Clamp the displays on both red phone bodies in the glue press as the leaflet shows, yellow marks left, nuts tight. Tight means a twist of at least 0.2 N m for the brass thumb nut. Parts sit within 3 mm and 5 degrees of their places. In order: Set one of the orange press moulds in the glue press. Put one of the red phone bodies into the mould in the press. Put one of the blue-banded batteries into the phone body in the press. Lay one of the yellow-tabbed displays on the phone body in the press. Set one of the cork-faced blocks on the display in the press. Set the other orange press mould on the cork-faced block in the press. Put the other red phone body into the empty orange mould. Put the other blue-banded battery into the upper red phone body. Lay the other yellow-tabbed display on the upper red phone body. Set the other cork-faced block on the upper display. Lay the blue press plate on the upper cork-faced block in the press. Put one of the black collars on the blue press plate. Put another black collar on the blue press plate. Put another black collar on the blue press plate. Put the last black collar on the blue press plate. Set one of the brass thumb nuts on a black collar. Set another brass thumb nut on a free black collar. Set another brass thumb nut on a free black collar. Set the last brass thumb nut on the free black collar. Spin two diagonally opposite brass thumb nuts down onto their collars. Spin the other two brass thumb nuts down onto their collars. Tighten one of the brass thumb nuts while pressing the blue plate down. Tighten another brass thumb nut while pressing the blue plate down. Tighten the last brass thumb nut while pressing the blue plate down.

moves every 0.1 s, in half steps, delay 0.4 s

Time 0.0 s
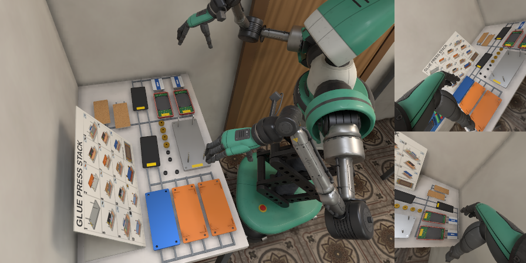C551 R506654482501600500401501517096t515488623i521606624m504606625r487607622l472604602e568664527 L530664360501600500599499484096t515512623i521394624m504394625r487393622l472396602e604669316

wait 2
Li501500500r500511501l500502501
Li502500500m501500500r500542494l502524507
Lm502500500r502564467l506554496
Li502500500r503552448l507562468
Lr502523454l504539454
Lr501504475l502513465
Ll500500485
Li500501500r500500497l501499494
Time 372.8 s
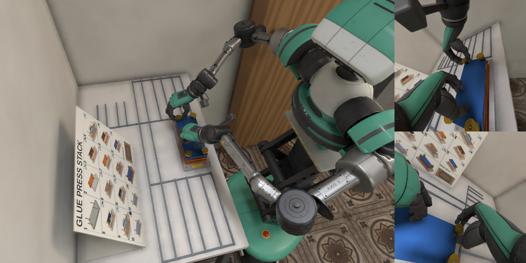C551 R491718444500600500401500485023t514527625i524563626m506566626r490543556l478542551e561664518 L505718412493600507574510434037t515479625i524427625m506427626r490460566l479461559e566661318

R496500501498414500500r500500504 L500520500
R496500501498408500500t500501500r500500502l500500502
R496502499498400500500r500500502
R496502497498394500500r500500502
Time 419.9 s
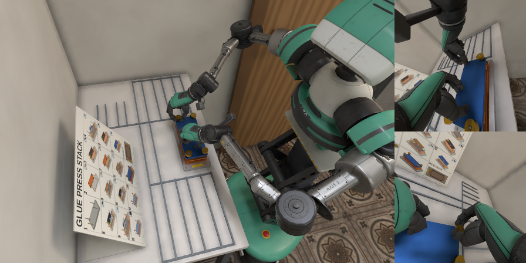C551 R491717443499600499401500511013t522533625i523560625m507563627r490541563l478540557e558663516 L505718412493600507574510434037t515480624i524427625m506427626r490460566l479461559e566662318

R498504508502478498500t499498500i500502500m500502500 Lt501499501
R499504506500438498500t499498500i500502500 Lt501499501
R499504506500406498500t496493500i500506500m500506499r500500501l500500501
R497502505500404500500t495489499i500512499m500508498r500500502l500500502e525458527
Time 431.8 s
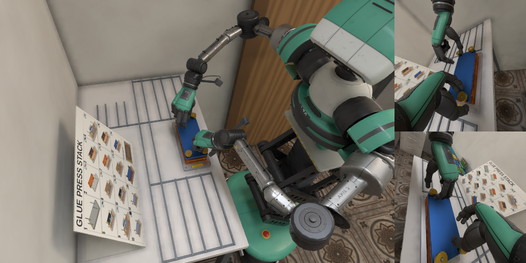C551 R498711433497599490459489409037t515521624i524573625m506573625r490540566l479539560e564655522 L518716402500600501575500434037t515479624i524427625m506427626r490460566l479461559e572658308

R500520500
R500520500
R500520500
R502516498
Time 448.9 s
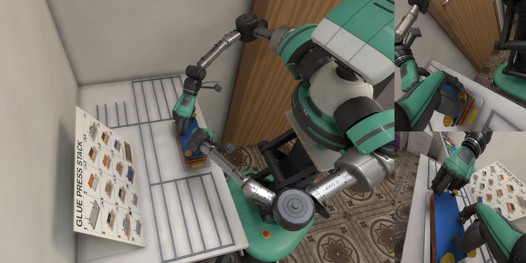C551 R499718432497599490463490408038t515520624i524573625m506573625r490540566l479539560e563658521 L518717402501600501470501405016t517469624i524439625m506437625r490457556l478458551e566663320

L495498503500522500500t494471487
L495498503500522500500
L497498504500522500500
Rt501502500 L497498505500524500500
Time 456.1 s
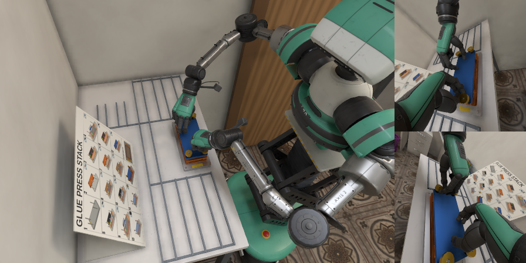C551 R499718432497599490462490408037t516521624i524573625m506573625r490540566l479539560e563658521 L516717402500600500572500431000t505447616i524442624m507441625r490457556l478458551e575669311

R500518500 L498490498500486500500t505511501r500500502l500500502
L498494498500476500500t502501500l500500502
L500500498500466498500r500500502
R500518498 L502502498500462498500t499497500
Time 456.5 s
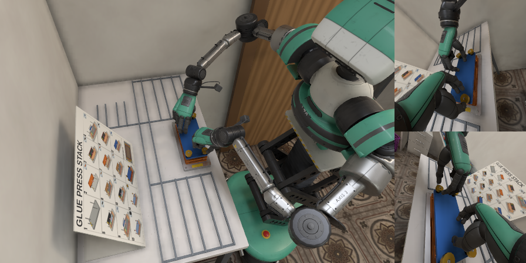C551 R500718432497599490463490408037t514521625i524573625m506573625r490540566l479539560e563658521 L518713402501600500572500431032t512476624i524429625m507429625r490459563l479461558e575668310

L502504498500464500500r500501501
Rt500502500 L502510500500476500500r500501501
L500520500e499504504
L498524498498496500500
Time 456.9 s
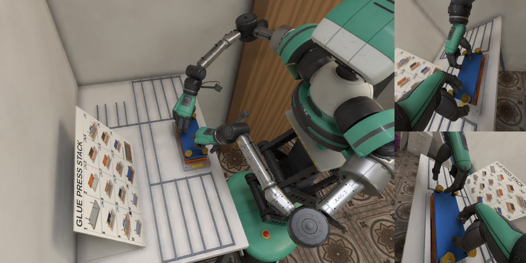C551 R499718432497599490462490408037t515521624i524573625m506573625r490540566l479539560e563658521 L518712402501600500584499446038t515481624i524427625m506428626r490459565l478461560e575669311

L496524497
Rt500502500 L498516500500500500500
hold
hold
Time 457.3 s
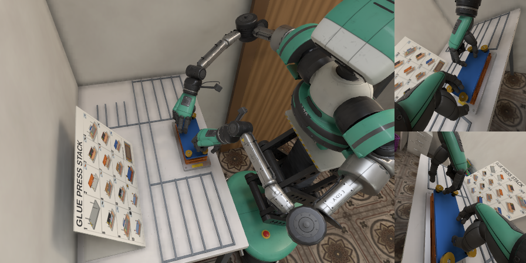C551 R499718432497599490462490408037t515521624i524573625m506573625r490540566l479539560e563658521 L519714402501600501591499459037t515480624i524427625m506428626r490460566l479461560e575671312

L492500500t500497500i500503500m500503500
Rt500501500 L487500502t500492500i500508500m500508500
Lt500488500i500512500m500512500
Lt500497499i500502499m500502499
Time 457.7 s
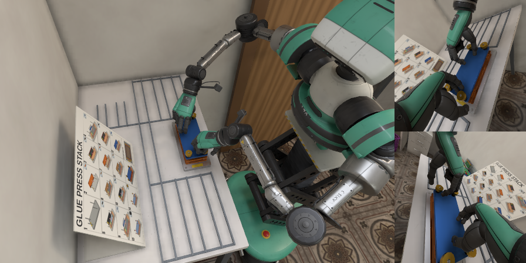C551 R499718432497599490462490408037t515521624i524573625m506573625r490540566l479539560e563658521 L519717402501600500592500460037t515480624i524427625m506428626r490460566l479461560e575672313

Lt501485496i499507498m500507497r500500498l500500498
Lt503473490i498511496m500511494r500500497
L496500501500502500500t504464484i498517494m499517492l501500497
Rt501502500 L496500501500512500500m499515493r500500497
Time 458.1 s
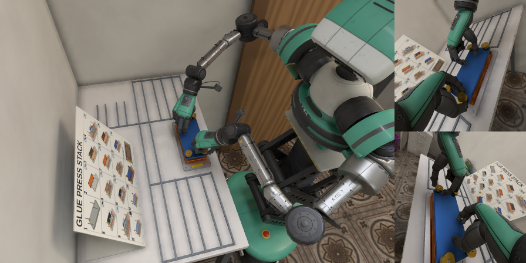C551 R499718432497599490462490408037t515521624i524573625m506573625r490540566l479539560e563658521 L518717402501600500592499460021t515472625i524436626m506437626r490460566l479461560e575672313

L496498501500522500500t504465484i497516494m499515493r500500497l501499497
L494498501500528500500
Rt501502501 L494498501502530500500r500500497l500500498
L494498501502520502500t502466484i498516494m501513494l500500498
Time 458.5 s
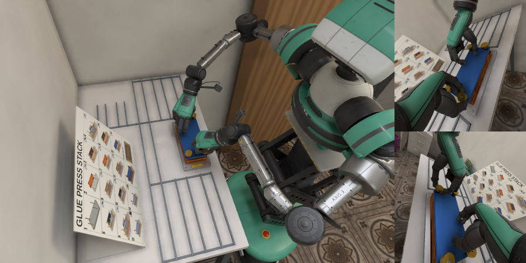C551 R499718432497599490463490408038t515521624i524573625m506573625r490540566l479539560e563658521 L518717402501600500591499458016t515469624i524438624m505439624r490460563l479461557e575672313

Lr500499497l500500498
R500520500 L495498503500502500500
Lt499467485l500499498
hold
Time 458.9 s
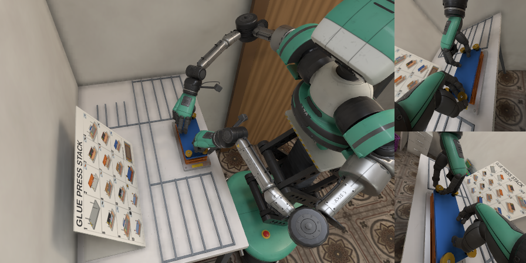C551 R499718432497599490463490408038t515521624i524573625m506573625r490540566l479539560e563658521 L518717402501600500581499442015t518469624i523438624m504440623r490460560l479460555e575670311

R502518500 Lt498469486i498515495m501511495r499499499
L495500503500512500500
Rt501502500 L495500503500528500500t497469487l500499499
L497500504502526500500t496470487i497514495r500499499
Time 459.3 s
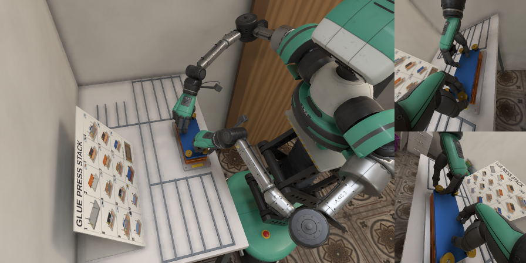C551 R499718432497599490463490408038t515521625i524573625m506573625r490540566l479539560e563658521 L518717402501600500581499441015t519469624i523438624m505440624r490459557l478459552e575670311

L497500504502514500500t495471488m500510496
Lt494472488i498513495r500499499
hold
R500518498 Lt493472489i499512496
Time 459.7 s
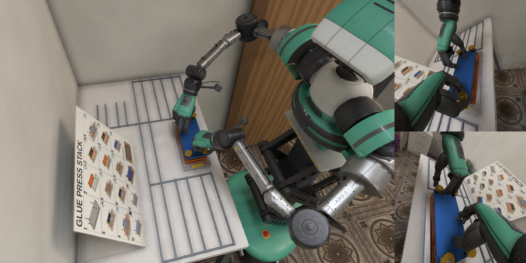C551 R499718432497599490463490408037t515521625i524573625m506573625r490540566l479539560e563658521 L518717401501600500575499434015t520469624i524438625m506440624r490458557l478459551e575669310

L496500501500514500500
L496500501500534500500i498511496
Rt502501500 L494500501500548500500t493473488
L494500501500554500500
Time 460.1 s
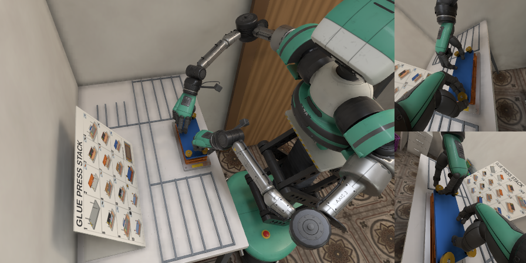C551 R499718432497599490463490408037t515521624i524573625m506573625r490540566l479539560e563658521 L518717402500600500571500430016t519469624i523439624m506439624r490457556l478458551e575669310

L494500499500546500500t491474489i499510496m500510495
L492500498502532500500t490473489i499510497m500511495e491490504
L492500498502522500500t489472487i498510496m500513494e493492505
L498502500500492500500e502504500
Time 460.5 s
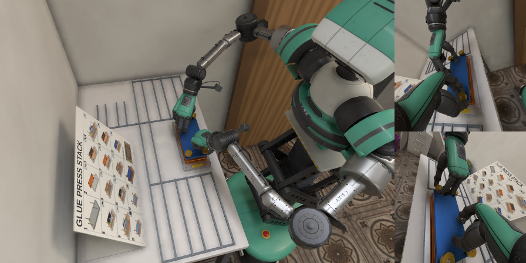C551 R499718432497599490463490408037t515521624i524573625m506573625r490540566l479539560e563658521 L518717402501600500556499417015t520469624i523439625m506439624r490457556l478458551e575667310

Lt487472487e504508499
L496500499
hold
Lt487472487
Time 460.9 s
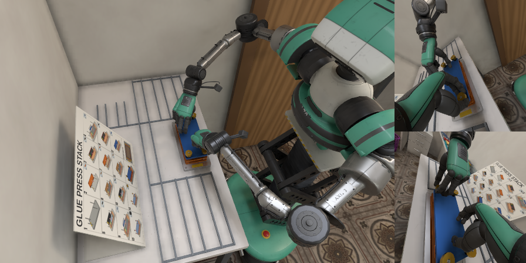C551 R499718432497599490463490408037t515521624i524573625m506573625r490540566l479539560e563658521 L518717402501600500534500406013t522468623i523440624m505439624r490457556l478458551e573666311

L494500499500504500500
L492500500500510500500
L490500500500514500500
Lt486471487i499510497m500514494
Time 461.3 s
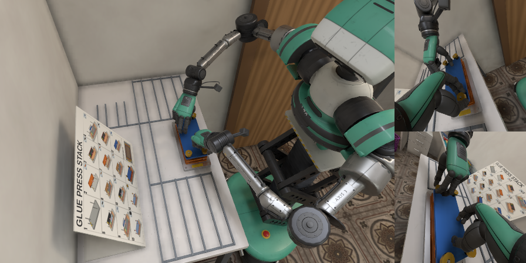C551 R499718432497599490463490408037t515521624i524573625m506573625r490540566l479539560e563658521 L519717402501600500541500409014t521468623i523440624m505438625r490457556l478458551e574667310

R500520500 Lm500515493
hold
R500520498 Lt486472487i499509497
Lt486473487i499508497m501514494
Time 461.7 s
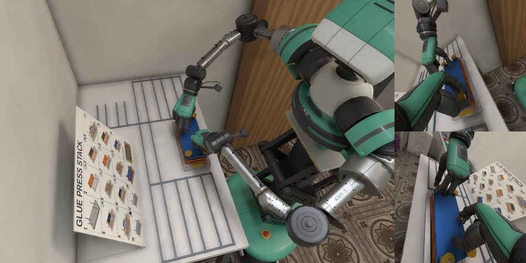C551 R499718432496599490463489408037t515521624i524573625m506573625r490540566l479539560e563658521 L519717402501600500535500406014t521468623i523440624m505438625r490457556l478458551e573667311

Lt486474488i499507497m501513494
Lt486475489i498506498m501512495
hold
R500514500t502497501i500504500m500504500 Li499505498m500513494
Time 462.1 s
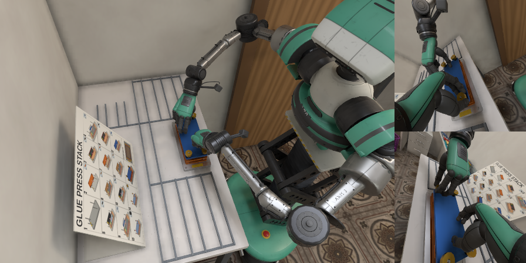C551 R499718432496599490463489408037t515521624i524573625m506573625r490540566l479539560e563658521 L519717402501600500535500406013t521468624i524441624m505438625r490457556l478458551e573667311

R500496500 Li499506498
R499470504t502495501m500503500
R496434520502500498500
R496414540507500497500t499498500
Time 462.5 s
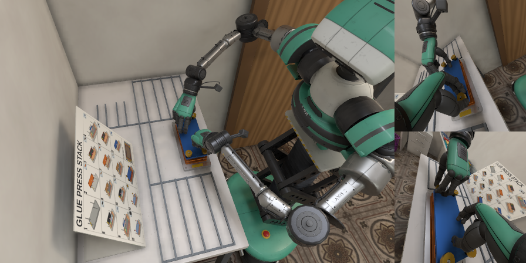C551 R499718432497599490463490408037t515521624i524573625m506573625r490540566l479539560e562659521 L519717402501600500535500406014t521468624i524440624m506437625r490457556l478458551e573667311

R495414558511500496500
R494428562511500494500t498500499
R494448552509500494500
R495468534507500495500
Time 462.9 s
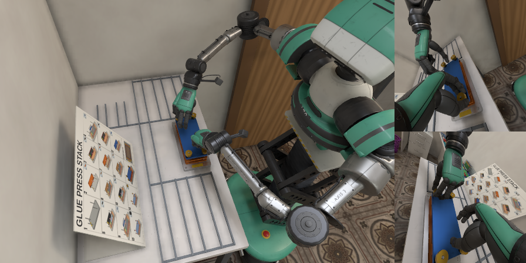C551 R499709435498600491463491408045t517517625i524577625m506577625r490540566l479539560e564656522 L519717402501600500535500406014t521468624i524441624m506438625r490457556l478458551e573667311

R495486515
hold
hold
L498500500500500500500
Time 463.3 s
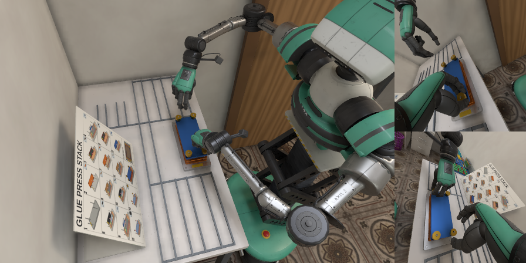C551 R499695447500600498462499407045t515517624i524577625m506577625r490540566l479539560e568649526 L519717402501600500535500406014t521468624i524441624m506438625r490457556l478458551e573667311

hold
Li499504499
L490500498
hold
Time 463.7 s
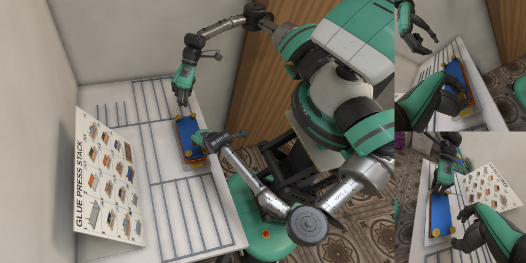C551 R499694448501600499462500407045t515517624i524577625m506577625r490540566l479539560e568649526 L519717402501600500535500406014t521468624i524441624m506438625r490457556l478458551e573667311

Lt494488496i500501500m500508497
Lt501500500i500500499m500501500
Lt500501500i500499500m500499500
Lt499501500i500498500m500498500
Lt497501499i500498500m500498499
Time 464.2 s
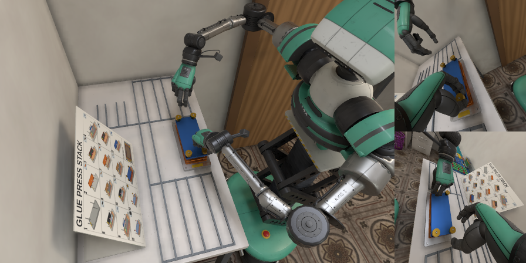C551 R499694448501600499462500407045t515517624i524577625m506577625r490540566l479539560e568649526 L520717403502600500535500406012t517467624i523443624m506437625r490457556l478458551e574667311

Lt496501500i500497500m500497500
Lt495508500i500489501m500492500r500501504l500501503
Lt495514500i501482501m500489501
Lt496513500i500484501r500502507l501502506
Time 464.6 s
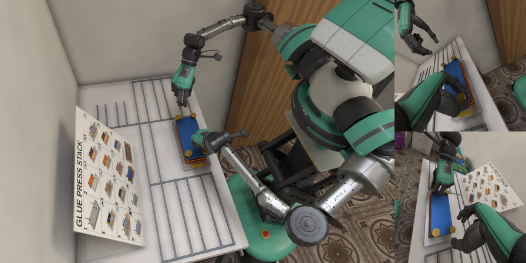C551 R499694448501600499462500407045t515517624i524577625m506577625r490540566l479539560e568649526 L519717403502600500535500406018t521470624i524441624m506435625r490457556l478458551e573667311

Lt499506500i500492500l500501503
Li499499500r500500504l500500503
Lr500500502l500500502
Lr500500502
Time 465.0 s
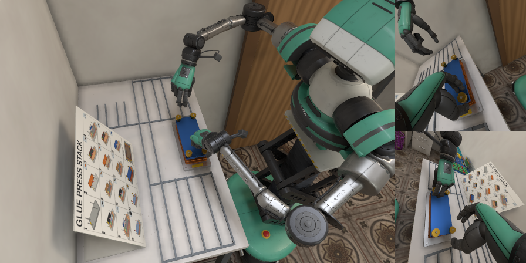C551 R498694448501600499462500407045t515517624i524577625m506577625r490540566l479539560e568649526 L518717402501600500535500406039t516481624i524427625m506426625r490458559l478459553e573667311

hold
Lr500500502l501500501
hold
L500490498
L497472495500502502500l500501501
L498452481500490502500
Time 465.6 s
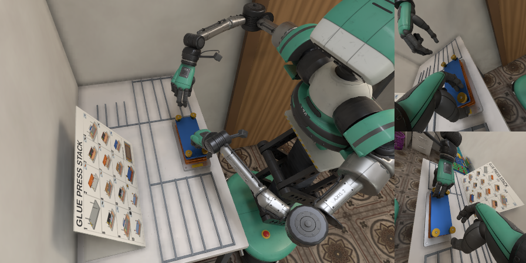C551 R499694448501600499462500407045t515517624i524577625m506577625r490540566l479539560e568649526 L518717402501600500535500406046t515484624i524423625m506423626r490459565l478460558e573667311

L506442460498466500500
L514440440498444498500
L517444426500434500500
L517448422500430500500
L519450424498430498500
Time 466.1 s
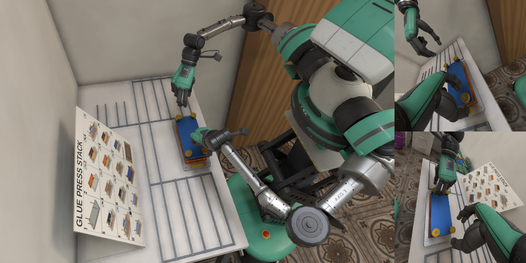C551 R499694448501600499462500407045t515517624i524577625m506577625r490540566l479539560e568649526 L518713402501600500535500406046t515484624i524423625m506423626r490459566l479461559e574665309

L515458436498440498500e533472468
L509468453498458498500
L505482473498476498500
L502492490500490500500
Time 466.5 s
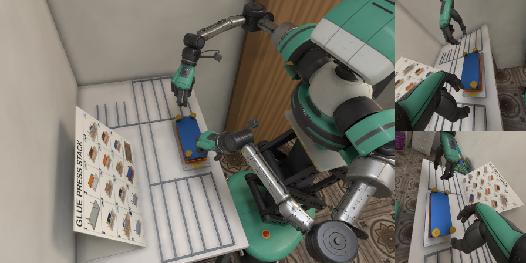C551 R499694448501600499462500407045t515517624i524577625m506577625r490540566l479539560e568649526 L521700386501600500574499433046t515484624i524423625m506423626r490459566l478461559e583659298

hold
hold
L500500500
hold
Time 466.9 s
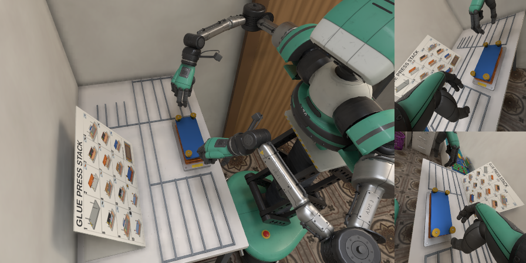C551 R499694448501600499462500407045t515517624i524577625m506577625r490540566l479539560e568649526 L523693375502600500592498461046t515484624i524423625m506423626r490459566l478461559e589655293

L502500500
L504498501
hold
hold
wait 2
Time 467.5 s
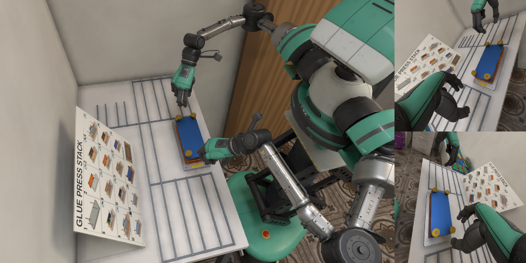C551 R499694448501600499462500407045t515517624i524577625m506577625r490540566l479539560e568649526 L523693375501600500592499462046t515484624i524423625m506423626r490459566l478461559e589655293

hold
hold
hold
hold
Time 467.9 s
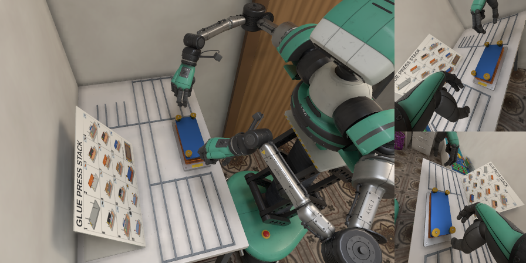C551 R499694448501600499462500407045t515517624i524577625m506577625r490540566l479539560e568649526 L524692375501600500592499462046t515484624i524423625m506423626r490459566l478461559e589655293

hold
hold
hold
hold
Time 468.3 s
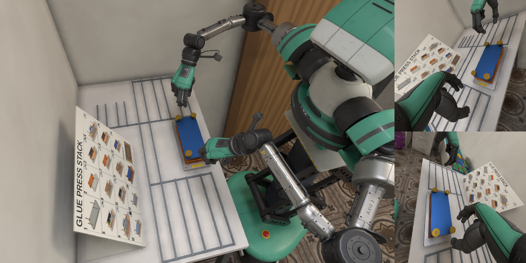C551 R499694448501600499462500407045t515517624i524577625m506577625r490540566l479539560e568649526 L524692375501600500592499462046t515484624i524423625m506423626r490459566l478461559e589655293

done
